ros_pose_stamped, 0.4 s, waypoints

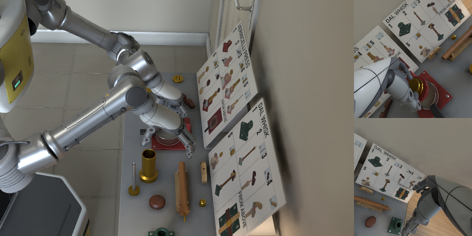R 663 -301 343, 0 0 -100, 100 0 0, 104, tips 9 -10 133, 25 112 135, 7 113 135, -11 113 131. L 612 65 97, 0 0 -100, -100 0 0, 23, tips 15 -23 122, 17 -76 123, 7 -48 68, -11 -46 60. Camera 816 -1324 1397, -9 73 -68, 98 17 5
right_pose: {position: {x: 0.6632, y: -0.3011, z: 0.3431}, orientation: {x: -0.707, y: -0.707, z: 0.001, w: 0.001}}
right_gripper: {position: 0.1037}
right_thumb: {thumb_x: 0.0088, thumb_y: -0.0100, thumb_z: 0.1331}
right_index: {index_x: 0.0249, index_y: 0.1122, index_z: 0.1349}
right_middle: {middle_x: 0.0065, middle_y: 0.1127, middle_z: 0.1353}
right_ring: {ring_x: -0.0114, ring_y: 0.1131, ring_z: 0.1313}
left_pose: {position: {x: 0.6124, y: 0.0645, z: 0.0966}, orientation: {x: -0.706, y: 0.708, z: 0.001, w: 0.002}}
left_gripper: {position: 0.0228}
left_thumb: {thumb_x: 0.0152, thumb_y: -0.0234, thumb_z: 0.1223}
left_index: {index_x: 0.0172, index_y: -0.0764, index_z: 0.1232}
left_middle: {middle_x: 0.0068, middle_y: -0.0483, middle_z: 0.0676}
left_ring: {ring_x: -0.0107, ring_y: -0.0463, ring_z: 0.0603}

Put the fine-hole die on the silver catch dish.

right_pose: {position: {x: 0.6632, y: -0.3007, z: 0.3436}, orientation: {x: -0.707, y: -0.707, z: 0.001, w: 0.000}}
left_pose: {position: {x: 0.6130, y: 0.0645, z: 0.1068}, orientation: {x: -0.706, y: 0.708, z: -0.001, w: 0.000}}
left_gripper: {position: 0.0253}
left_thumb: {thumb_x: 0.0151, thumb_y: -0.0216, thumb_z: 0.1223}
left_index: {index_x: 0.0171, index_y: -0.0786, index_z: 0.1232}
left_middle: {middle_x: 0.0068, middle_y: -0.0481, middle_z: 0.0684}
left_ring: {ring_x: -0.0107, ring_y: -0.0455, ring_z: 0.0609}
